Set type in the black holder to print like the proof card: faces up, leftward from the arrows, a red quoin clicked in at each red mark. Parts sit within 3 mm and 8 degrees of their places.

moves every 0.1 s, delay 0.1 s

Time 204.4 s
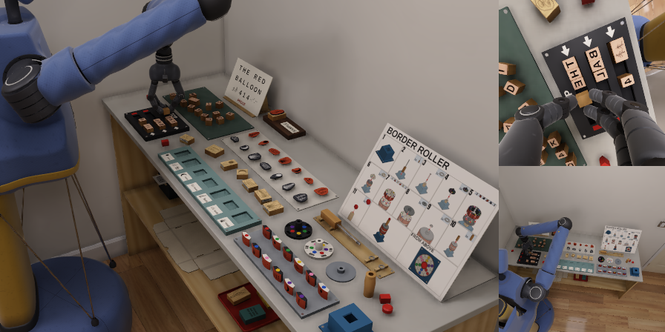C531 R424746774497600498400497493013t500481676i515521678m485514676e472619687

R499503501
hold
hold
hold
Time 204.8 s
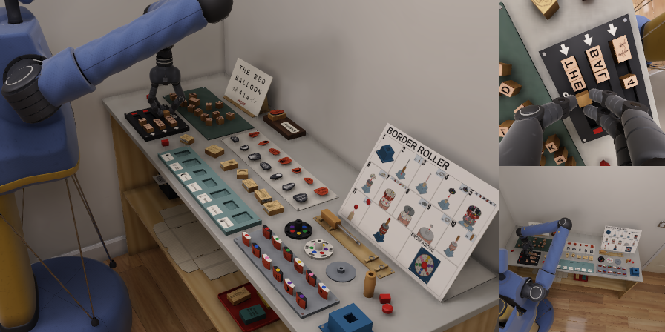C531 R424747774497600498400497493013t500481676i515521678m485514676e473621688

R500500499500501500500
R500501498500502500500
R500502498
R500503498
R500504499
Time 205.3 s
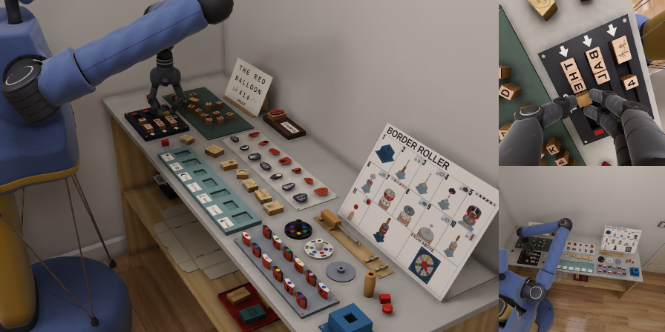C531 R424748773497600498400497495013t500481676i515521678m485514676e473621687

R499503500
R500502500
R500501499t500504499i500493498
Rt500501500i500498500
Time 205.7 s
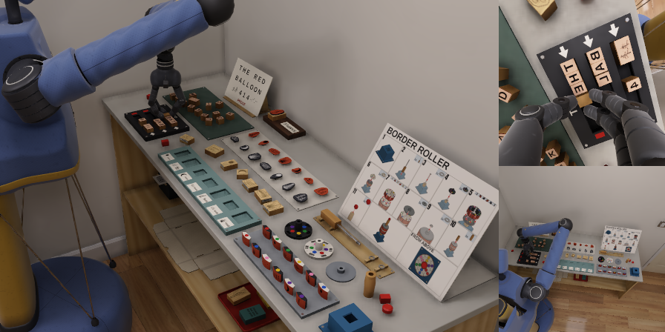C531 R424750773497600498400497495013t500481676i515521678m485514676e474622687

Rt500499500i500501500m500501500
R499499500t500498500i500502500m500502500
Rt500497499i500503499m500504500
Rt500498500
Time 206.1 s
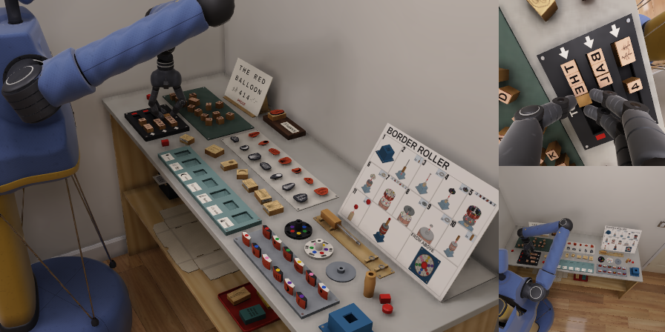C531 R425750773497600498400497495016t500480676i515522679m485515676e474623686

Rt500498500m500503500
Rt500498500i500499500m500504501
Rt500498500i500499500m500504501
Rm500504501
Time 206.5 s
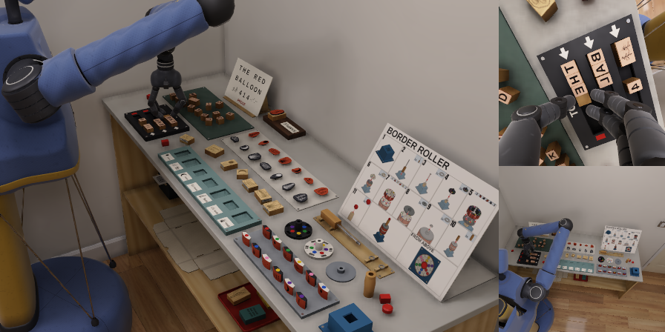C531 R425750772497600498400497495022t500477676i515524678m485519677e474623686

Rm500503501
hold
Rt500499501
R499498501
R499494501
R499489500
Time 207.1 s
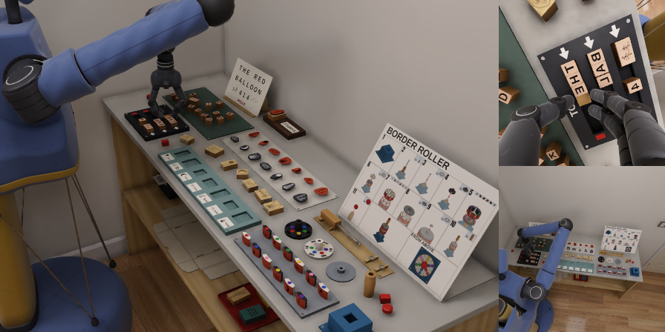C531 R425749773497600498400497495025t500475677i515523678m485523678e474622686

R499485500e497490495
R499483500500501500500t500502500i500498501m500499501e497489494
R503486501500504500500t500504499i500499500m500499500e498493494
R508491502500509500500t500502500i500498500
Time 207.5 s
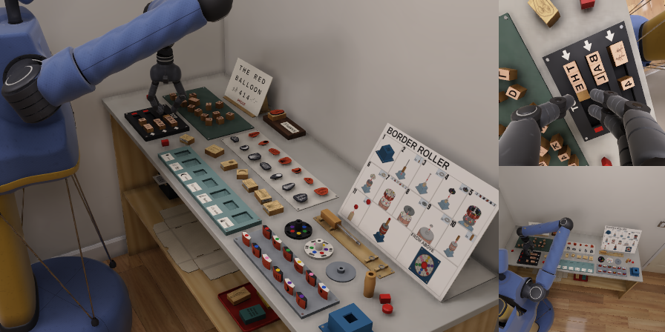C531 R425744772497600499400497496024t500476677i515523678m485523678e473619685

R518494504499519500500m500499500
R527495505499528499500
R535497505499536498500
R539498506500541498500e507510488
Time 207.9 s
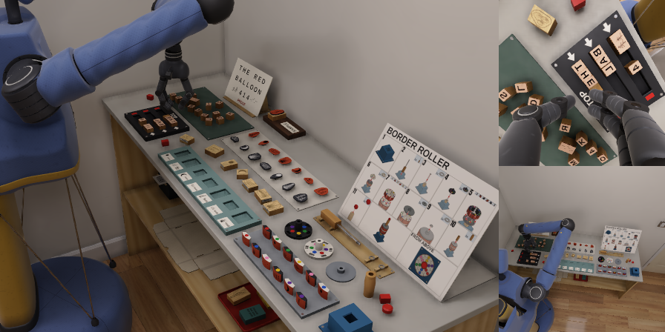C531 R434742774497600499404497527022t500477677i515521678m485522678e474619681

R542500506500543498500e504504490
R543501507500543498500e499495495
R543501507500544498500e500498496
R542501507500543498500e504507495
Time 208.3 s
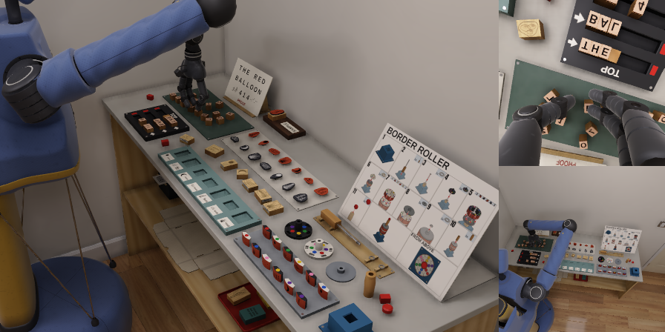C531 R452742776498600499438499578021t500477677i515521678m485521678e475620677

R539504506500539498500
R534506505500535498500
R524507504501525499500
R514506503501516499500
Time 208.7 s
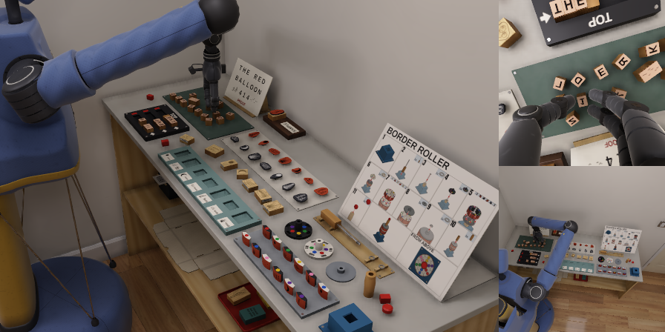C531 R468744778499600500487500599021t500477677i515521678m485521678e477625676

R506504502500508499500
R500502501
R499500501500500499500
hold
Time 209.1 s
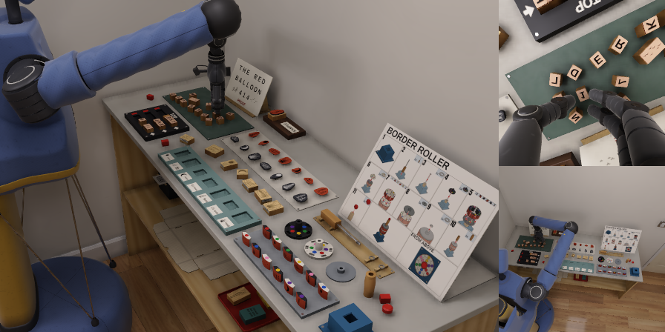C531 R471746779500600500498500600021t500477677i515521678m485521678e479628676

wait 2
R499500500
R499501500
R499503500
R499504501
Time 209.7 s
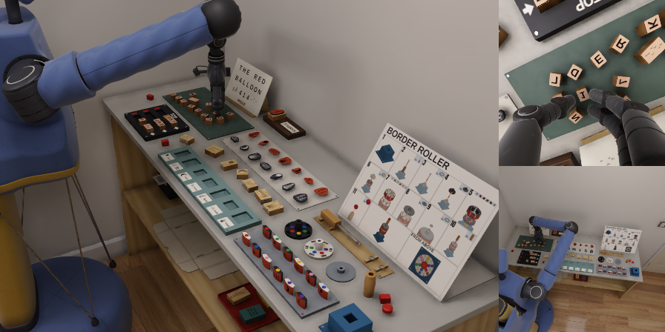C531 R471747779500600500497500600021t500477677i515521678m485521678e479629676

R499505501
R498505501e500501502
R498505500e500501502
R498504500e501504501
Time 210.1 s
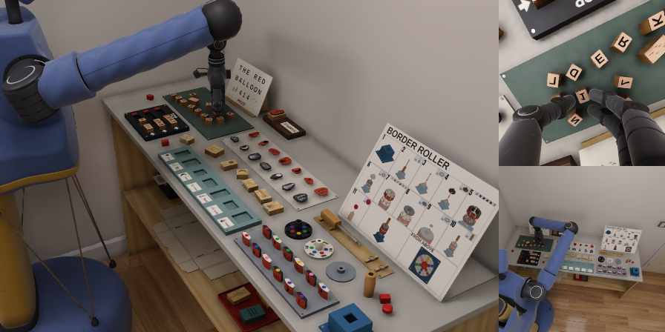C531 R471749779500600500497500600021t500477677i515521678m485521678e479629676

R499504500
hold
hold
Rt500505500i500496500m500496500
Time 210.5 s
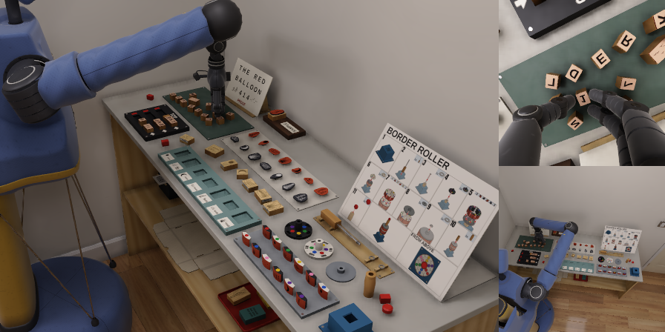C531 R471751779500600500497500600021t500477677i515521678m485521678e479630676

Rt500506500i500495500m500495500
Rm500495500
Rt500502499i500499499m500498499
Rt500504498i500497499m500498499
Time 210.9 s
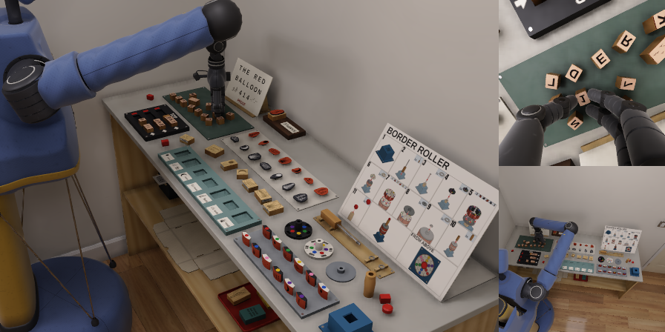C531 R471751779500600500497500600014t500481677i515519678m485517678e479630676

Rt500507497i500495498m500496498
Ri500494498
Rt500506498i500493498m500496499
Ri500492498
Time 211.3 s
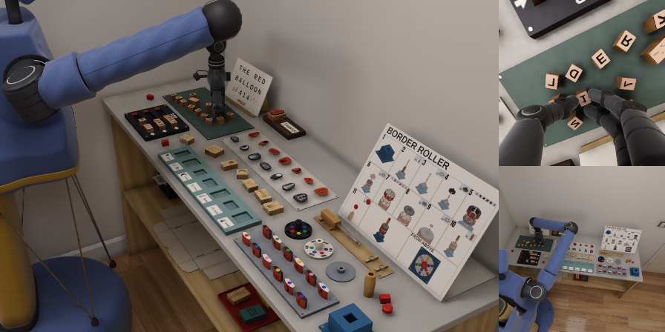C531 R471751779500600500497500600010t500484676i515519678m485514677e479630676

hold
Ri500491497
R499498501t500506498
R499493501
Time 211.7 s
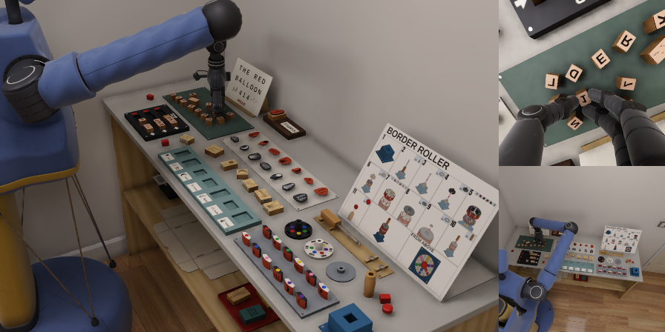C531 R471751779500600500497500600009t500484676i515519678m485512676e479630676

R499487501
R499481500
R498478500e493480499
R494482500e490475502
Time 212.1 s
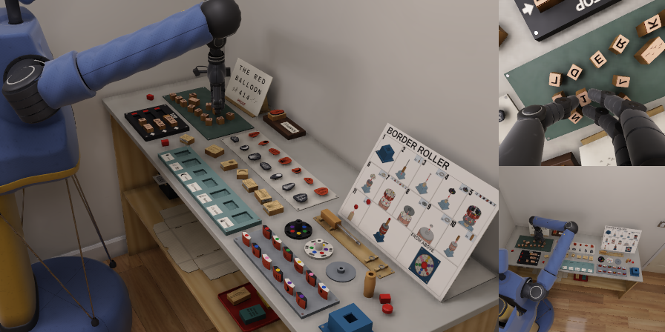C531 R471746779500600500497500600009t500484676i515519678m485512676e479628676

R486489500e492481503
R474493498e496491501
R463493497e498495500
R451495496501500501500e498498502
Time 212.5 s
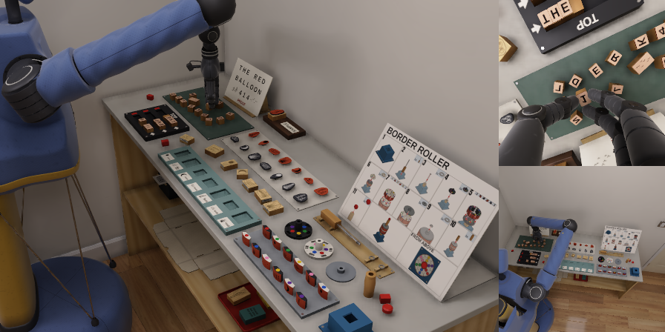C531 R464741778500600500497500600009t500484676i515519678m485512676e475619676

R444498496e499501505
R440498496e498501509
R440499496500500501500e498500512
R441499496t500505498e497500514
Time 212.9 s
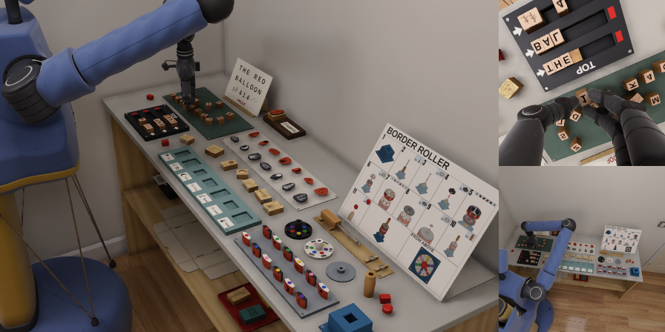C531 R438740776500600501497499600009t500484676i515519678m485512676e473617680

R440499496e497501517
R441500495500500502500e495501519
R441499496501500502500
R446501496
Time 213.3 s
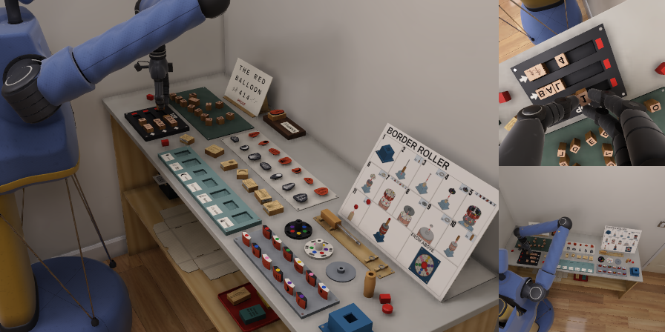C531 R416740774499600502497498600009t500484676i515519678m485512676e471617686

R453504497
R466506498
R478507499e498505512
R489510500e500505507
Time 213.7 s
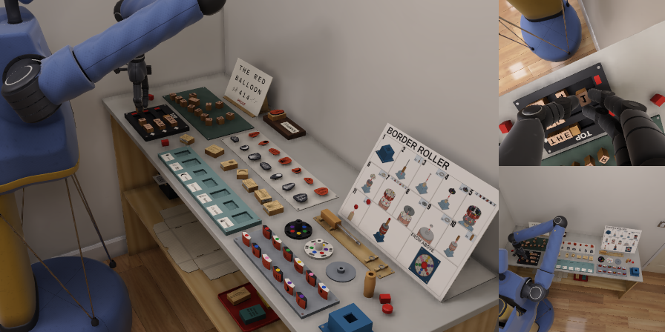C531 R399742773499600503497497600009t500484676i515519678m485512676e469618696

R495512500e503510504
R499509500e504509501
hold
R499499501
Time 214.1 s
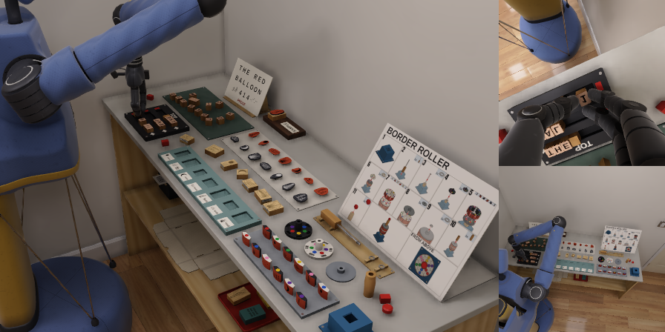C531 R398747773498600503497497600009t500484676i515519678m485512676e469620699

hold
hold
hold
R500500500501500501500
R500503499501502502500
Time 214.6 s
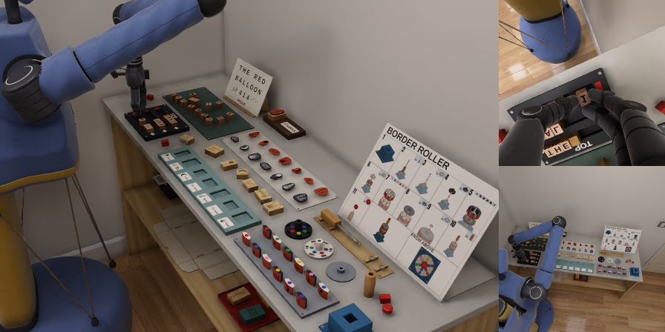C531 R398747773498600503497497600009t500484676i515519678m485512676e469621699

R500504498501503502500
R499505499
R499504500
R498503501
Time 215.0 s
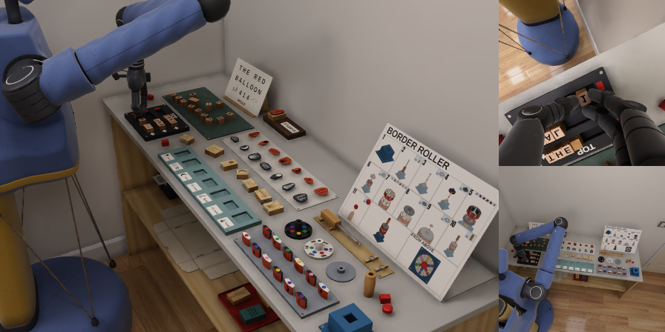C531 R398749772496600504500496600009t500484676i515519678m485512676e471623697

R498502501t500502499i500495498
Rt500501500i500499500
Rt500499500i500502500m500502500
Rt500497500i500503500m500503500
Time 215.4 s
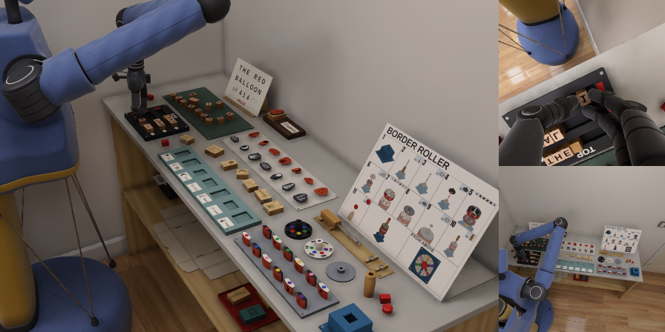C531 R398750773496600504500496600010t500483676i515520679m485512676e471624698

Rt500496500i500503500m500504500
hold
Rt500497500i500501500m500504501
Ri500499500m500505501
hold
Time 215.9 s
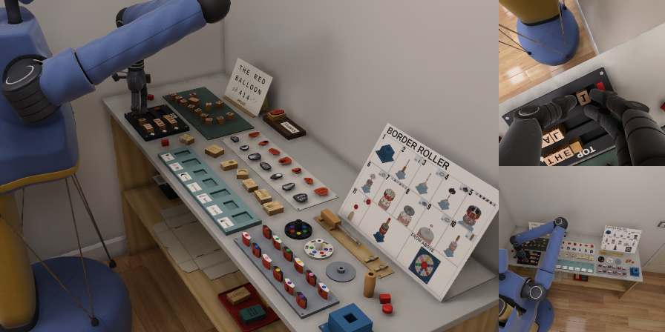C531 R398749773496600504500496600018t500479676i515523678m485516676e471624698

Rt500499500m500504501
hold
hold
R499495500
R499490500
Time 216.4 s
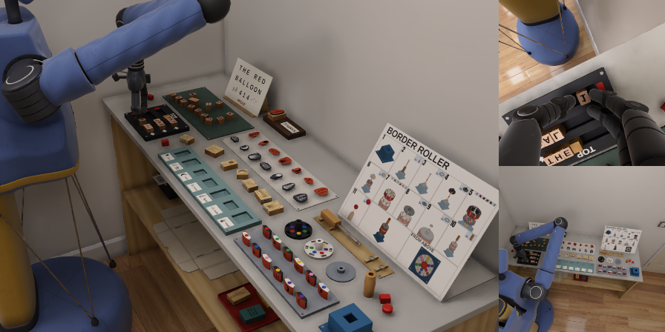C531 R398749773496600504500496600021t500477676i515521678m485521678e471624697

R499486500
R500485502t500498500i500501499m500502500
R502487506500502500500
R505490513499505500500i500501500
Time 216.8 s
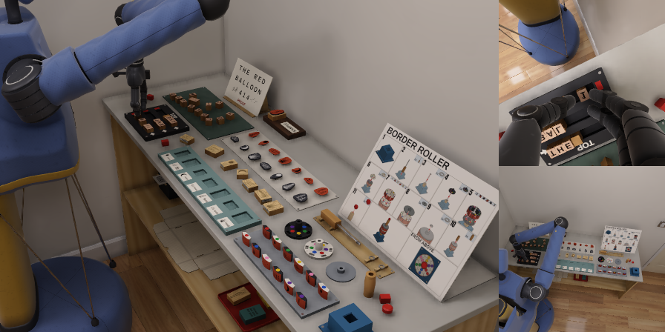C531 R398745773496600504500496600021t500477676i515521678m485521678e470621696

R511493525499509500500
R517495538498513499500e493499517
R522498549498518499500e490501525
R525500556498521499500e489506531
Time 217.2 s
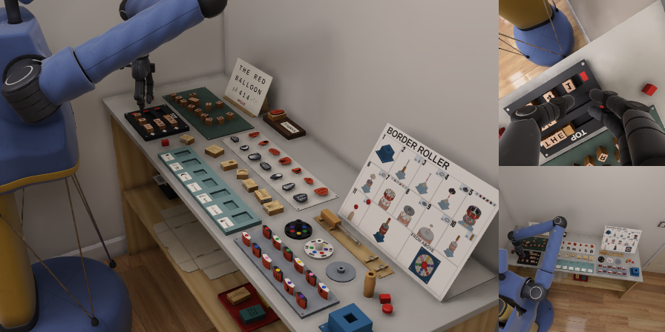C531 R404741785496600502515498599024t500476676i515523678m485523678e467620703

R527501558499522498500e488509533
R528502558499522498500e487510534
R525504554499520498500
R522506546500517498500
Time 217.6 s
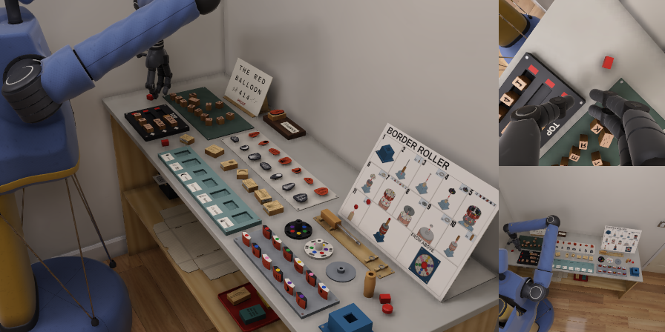C531 R414742805497600500542501591024t500476676i515523678m485523678e463623713

R515508533500513497500
R510507521501509498500
R504505510
R501503503501501499500
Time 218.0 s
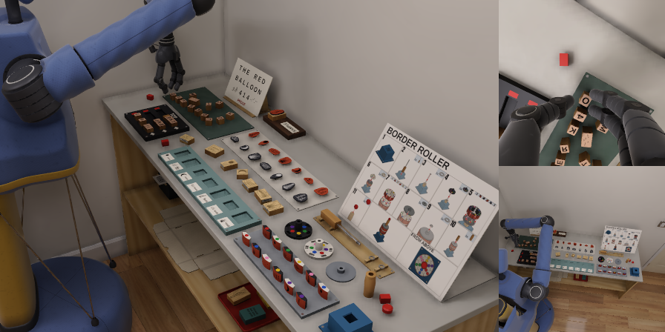C531 R422746821499600500560501580024t500476676i515523678m485523678e459628724

hold
hold
hold
R500500500500499500500
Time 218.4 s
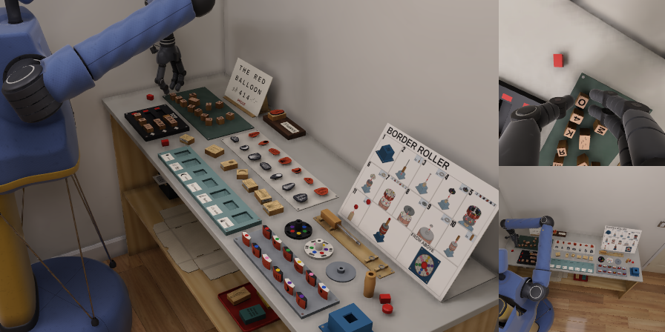C531 R422746821500600500560500580024t500476676i515523678m485523678e459628724

R500502500500498500500
R499503500500498500500
R499504500
R499505500
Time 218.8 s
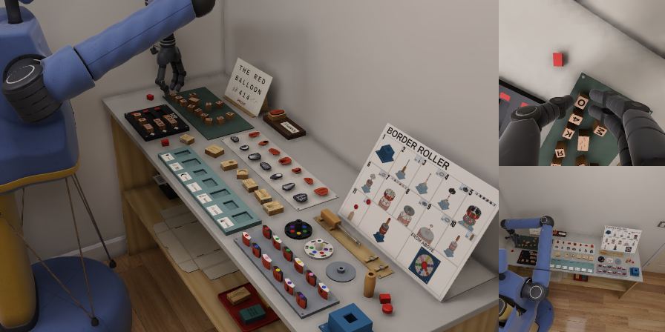C531 R422747821500600500558500582024t500476676i515523678m485523678e459629725

R499505500
R499505500
R499505500e500502501
R499504499
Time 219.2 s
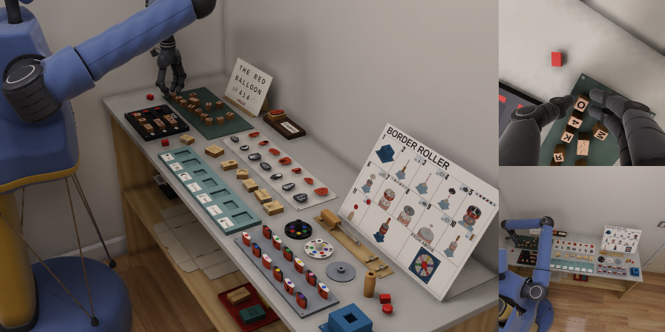C531 R422750821500600500558500582024t500476676i515523678m485523678e459630725

hold
R499499500
Rt500504500i500496500m500497500
Ri500495500m500496500
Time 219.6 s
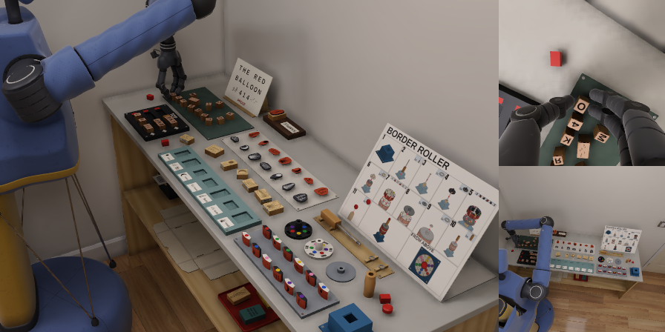C531 R422751821500600500558500582023t500476676i515522678m485522678e459630725

Rt500504500i500495500
Rt500504500i500496500m500496500
Rt500500501i500499500m500501500
Rt500503499i500497499m500498500
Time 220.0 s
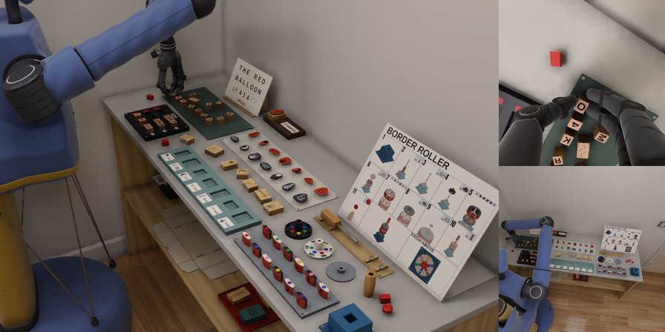C531 R422751821500600500558500582015t500480677i515517678m485519678e459630725

Rt500505498i500496498m500496499
Rt500508497i500494498m500493498
hold
hold
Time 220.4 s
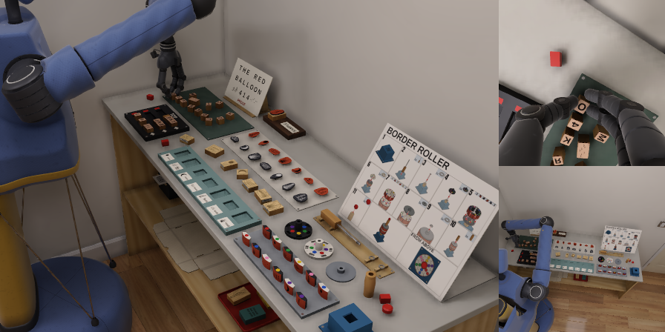C531 R422751821500600500558500582010t500483676i515513677m485519678e459630725

Ri500498500m500493498
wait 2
R499493500m500492498
R499487500
R499481499
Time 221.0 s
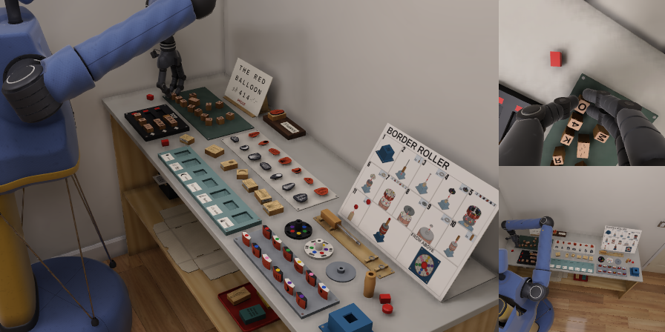C531 R422749821500600500558500582008t500483676i515510676m485519678e459629725

R499479499500499500500
R498484499500496500500
R497492498500491500500
R495497495500481500500e498491497
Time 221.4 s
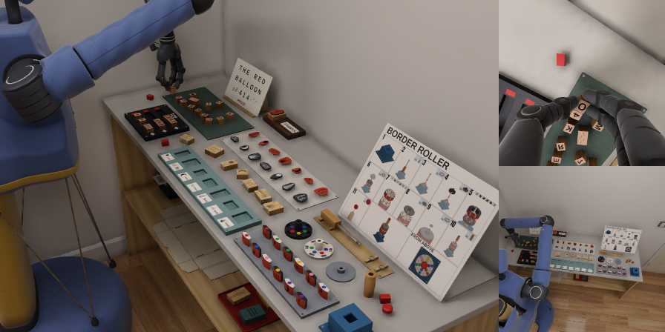C531 R422743821500600500556500583008t500483676i515510676m485518678e458626724

R494497493501472500500e497487495
R491496491501464500500e497485494
R490497489501459500500e496484494
R490498489501457500500e495483494
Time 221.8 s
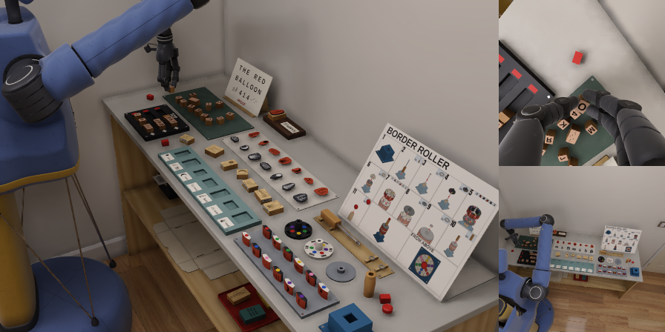C531 R420742819500600501522499598008t500483676i515510676m485518678e457620722

R490499490501456500500
R490500490501456499500
R489501489501457499500e494486496
R490501490500460499500e493486497
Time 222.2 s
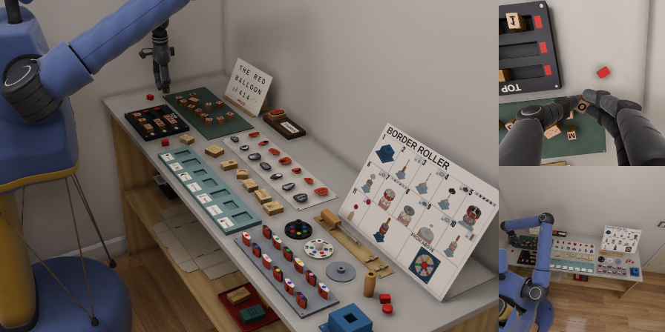C531 R415742814500600503452498588008t500483676i515510676m485518678e454611719

R491501492500465500500e495489497
R493502494500475500500e497494499
R496503496500484500500t500505499i500499500m500491497e499497499
R498509498500492500500
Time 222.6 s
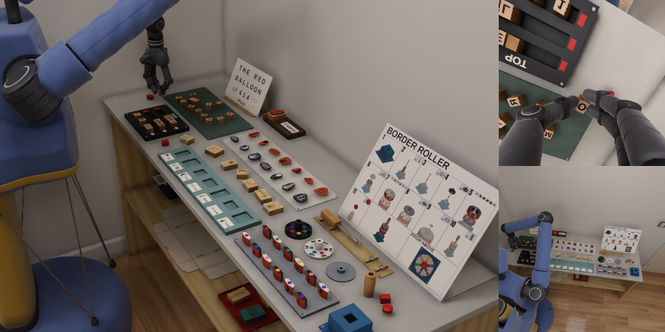C531 R412743811499600503419498559008t500483676i515510676m485518678e451608718

R499514499
R499515500
R499512501t500504499i500501500m500493497
R499506500501500500500t500502500m500494498
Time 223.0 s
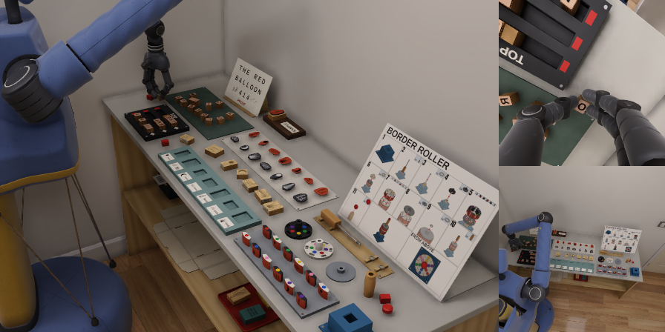C531 R412749810499600503417498555008t500483676i515509676m485518678e452611720

Ri500502501
Rt500502499i500502501m500496499
Rt500502499i500503501
R499500500m500497499
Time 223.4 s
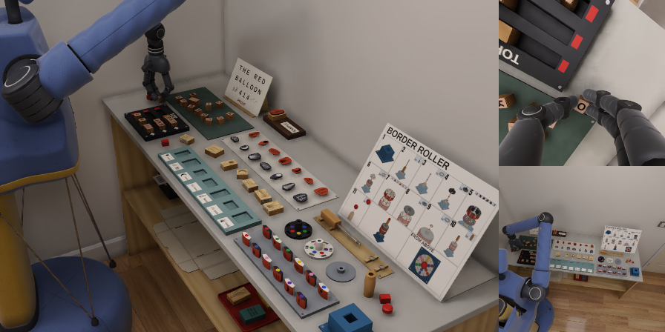C531 R412750810499600503416497555010t500482677i515511677m485518678e453612720

R498502500499500500500t500501499
R498504500498499501500t500502499
R499504500t500503499
R500504500i500499500
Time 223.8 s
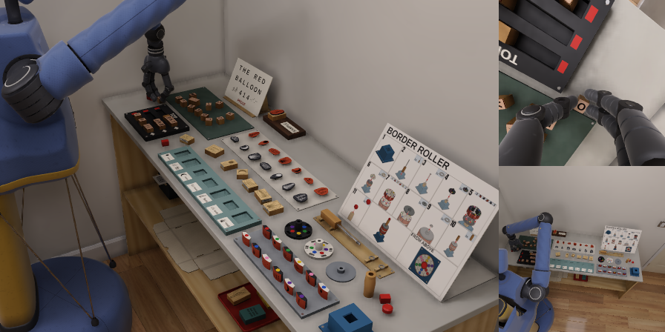C531 R412751810498600502416497554011t500482677i515513677m485518678e453613721

R499502500t500501500m500499500
Rt500499500i500501500m500501500
Rt500497500i500503500m500503500
Rt500496500i500505500m500504500
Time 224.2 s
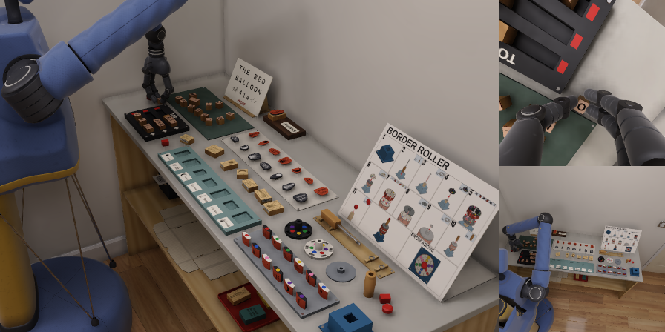C531 R412752810498600502416497554011t500481677i515513677m485519678e453614721

Rt500495500i500505500m500505500
Ri500507500m500502500
Rm500501500
Ri500504501
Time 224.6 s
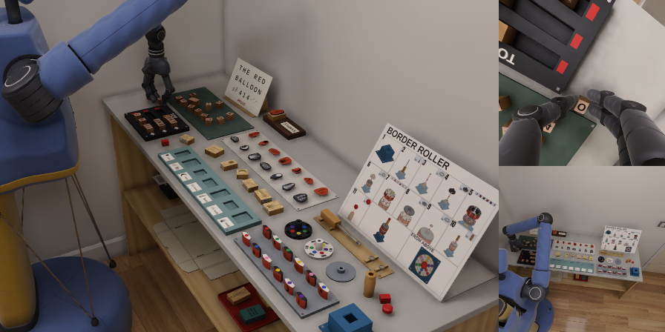C531 R412752810498600502416497554021t500476677i515518677m485523678e453614721

hold
Ri500502501
Ri500501500
hold
R499498500
R499494500
R499489500
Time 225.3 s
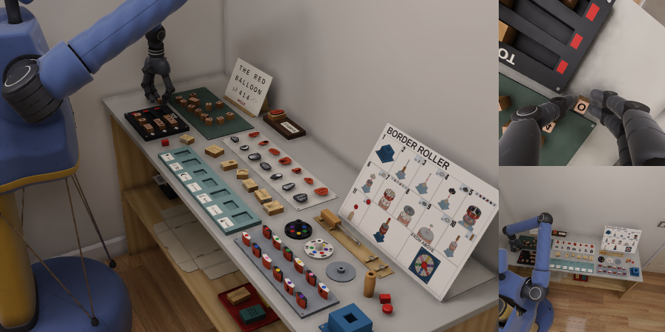C531 R412752810498600502416497554024t500476677i515523678m485523678e453613721

R499484500e497490496
R500482500t500498500i500502500m500502500e496488495
R503485501500496499500
R509491502500490499500
